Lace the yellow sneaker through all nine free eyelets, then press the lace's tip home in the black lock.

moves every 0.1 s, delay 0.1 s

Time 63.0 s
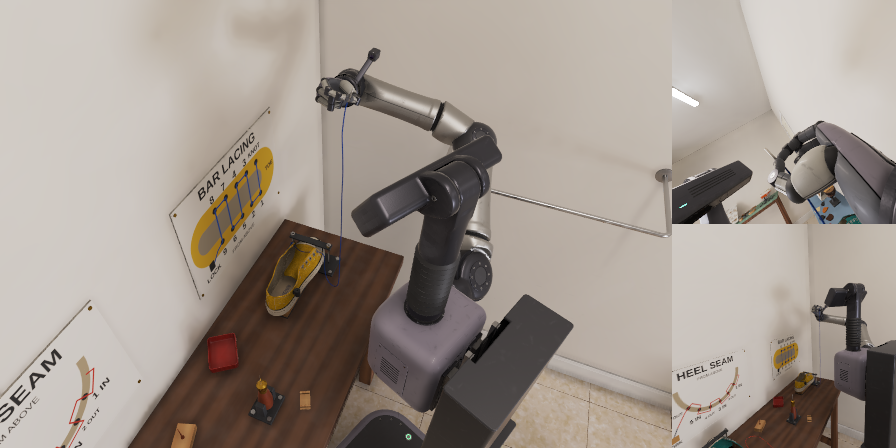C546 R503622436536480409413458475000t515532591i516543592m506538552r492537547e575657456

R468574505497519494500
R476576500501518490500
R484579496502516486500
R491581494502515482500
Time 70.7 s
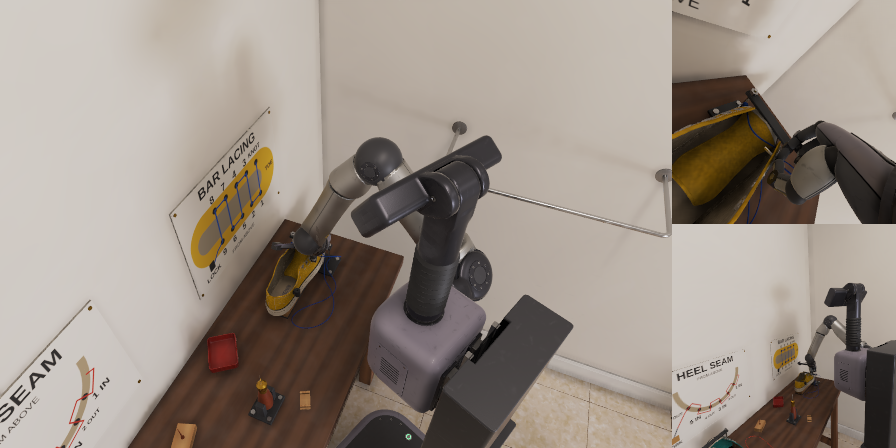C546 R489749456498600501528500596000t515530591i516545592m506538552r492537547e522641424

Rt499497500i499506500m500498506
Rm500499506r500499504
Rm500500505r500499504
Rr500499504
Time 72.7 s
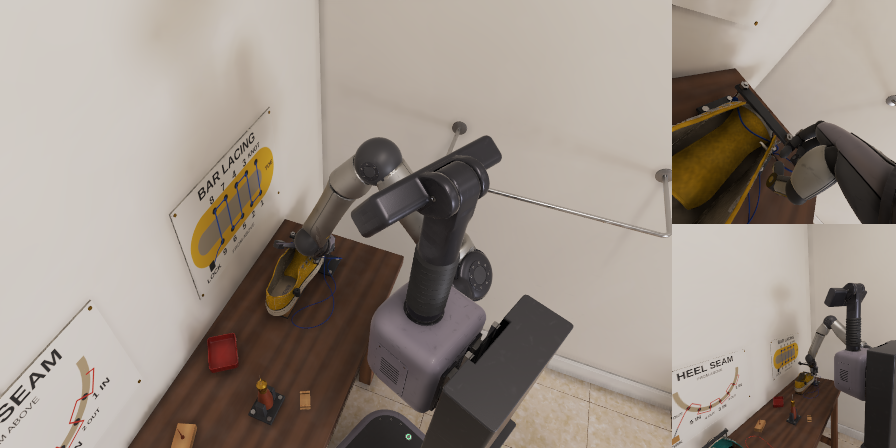C546 R491750455497600501538501593000t515530591i515548592m505536562r492534556e521642424

Ri500495499
Rt500504500i500495499
Rt500504499i501495498
Rt500505499
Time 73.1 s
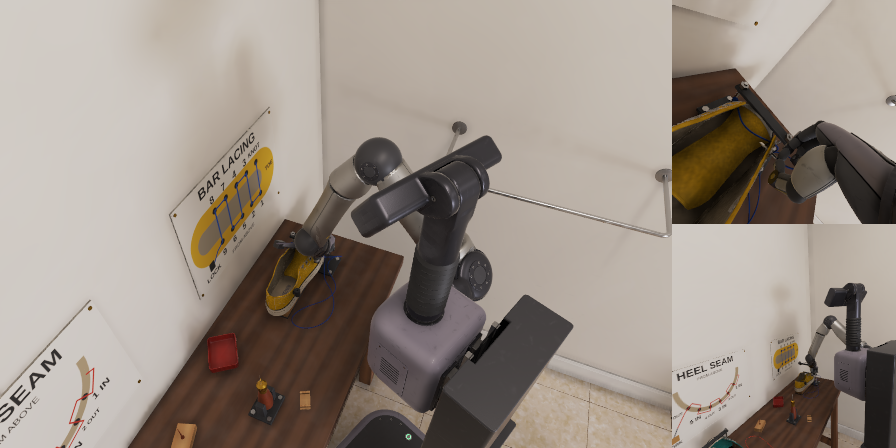C546 R491750455497600501538501593000t514533591i516543592m505537562r492534556e521642424

Rt500503498
Rt501508495i501492495m500500498r500500498
Rt502513491i502487491m500500497
Rt502515490i502486490r500500497
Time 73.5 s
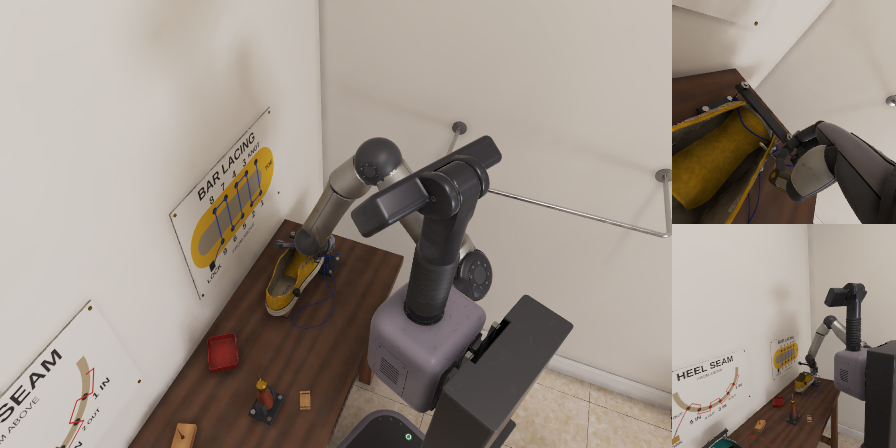C546 R491750455497600501538501593000t515534591i517542592m505537561r492534555e521642424

Ri502487490m500500497
Rm500500497r500500498
Rr500500498
Rm500500497r500500498
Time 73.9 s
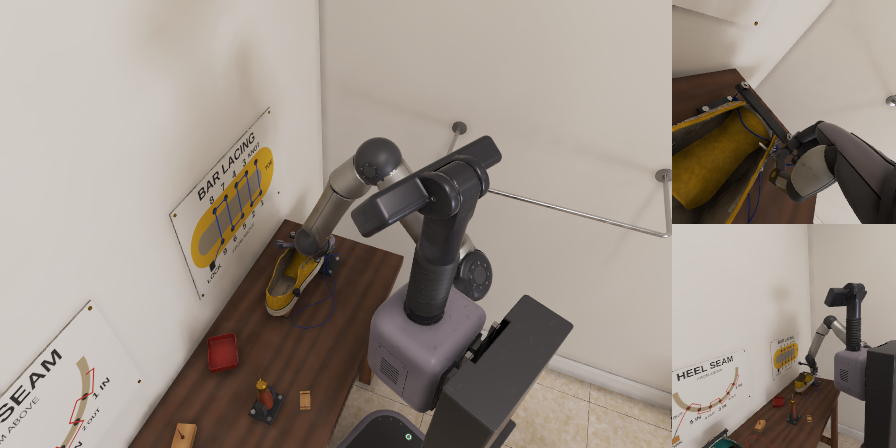C546 R491750455497600501538501593000t515534591i516541591m505537558r492534552e521642424

Rr500500498
Rm500500498r500500498
R498499500500500498500m500500498r500500498
R496499501499500495500m500500498r500501498
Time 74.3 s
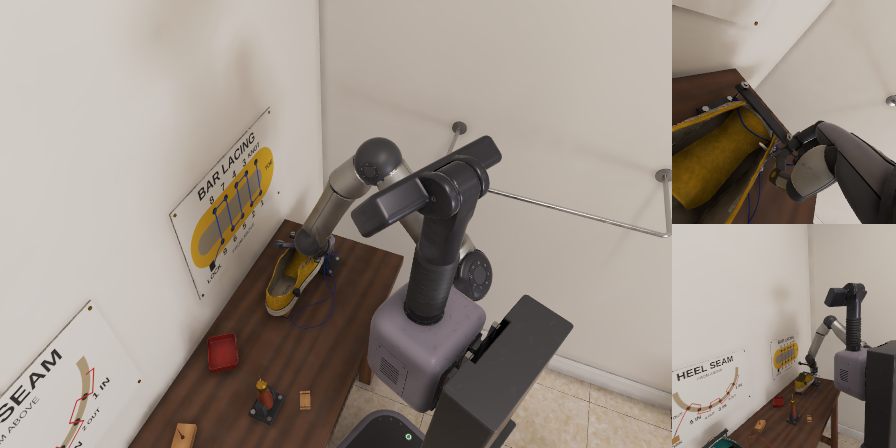C546 R491750455497600501538501593000t515534591i516541591m505537555r492534550e521642424

R495499501498500493500m500501498
R496499500498500494500r500501499
R497499500499500496500r500501499
R499499499
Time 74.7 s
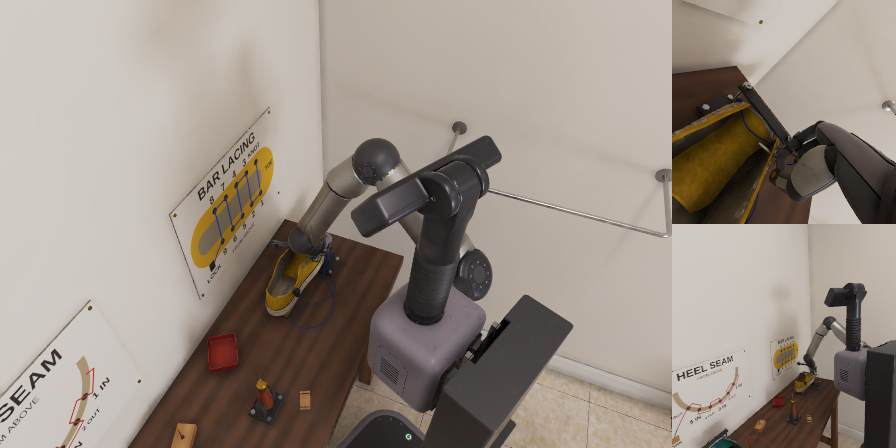C546 R490750456504600499538500593000t515534591i516541591m505538553r492535548e521644426

Rt502513492i503488492
Rr500501499
hold
hold
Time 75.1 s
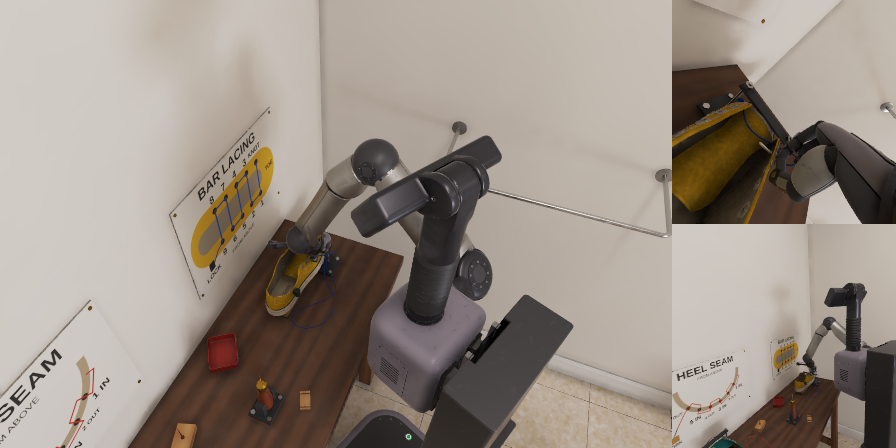C546 R490750456505600499538499593000t515534591i516541591m505538553r492536547e521644426

Rt502514491i503488491
Rt501510494i502492494m500500501r500499502
Rt500501497i500502498m500499504r500499504
Rt500494500i499509500m500499508r500497506
